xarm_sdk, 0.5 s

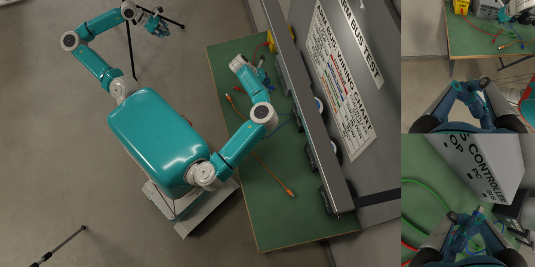R 568 -109 52, 40 -50 -77, -54 -81 25, 10, tips 0 8 112, -17 0 75, 0 31 123, 13 0 96. L 387 364 186, 43 -60 -68, 2 -74 67, 22, tips 0 -6 112, -17 0 76, 0 -41 123, 12 0 97. Base. Camera -62 -614 1577, 15 34 -93, 74 -66 -12
right.set_servo_cartesian([568.3, -108.8, 52.5, 161.9, -36.1, -22.7])
right.set_gripper_position(65)
right.move_thumb(0.0, 7.8, 111.8)
right.move_index(-17.3, 0.0, 74.9)
right.move_middle(0.0, 30.9, 123.2)
right.move_ring(12.5, 0.0, 96.5)
left.set_servo_cartesian([387.3, 363.8, 185.5, 135.2, -17.7, 18.2])
left.set_gripper_position(146)
left.move_thumb(0.0, -6.4, 112.2)
left.move_index(-17.0, 0.0, 75.6)
left.move_middle(0.0, -41.4, 122.9)
left.move_ring(12.4, 0.0, 97.0)
base.move(0.0, 0.0, 0.0)

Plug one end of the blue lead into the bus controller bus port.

right.set_servo_cartesian([582.1, -123.8, 30.8, 161.6, -37.5, -29.8])
right.set_gripper_position(0)
right.move_thumb(0.0, 22.9, 92.9)
right.move_index(-17.2, 0.0, 79.5)
right.move_middle(0.0, 17.9, 118.1)
right.move_ring(14.4, 0.0, 97.3)
left.set_gripper_position(44)
left.move_thumb(0.0, -18.2, 98.4)
left.move_index(-17.1, 0.0, 79.7)
left.move_middle(0.0, -42.2, 122.6)
left.move_ring(14.2, 0.0, 97.3)
